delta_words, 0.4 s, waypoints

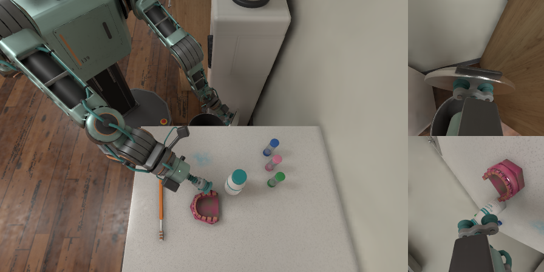R 11 531 116, 81 46 -36, -33 87 37, 40. L 155 995 573, 68 63 -39, -50 0 -86, 40. Camera 1559, 2 90 43, 100 -2 0

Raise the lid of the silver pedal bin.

R right 15 down 3 near 7 ccw 2 L left 15 up 10 away 7 tipaway 2 cw 3
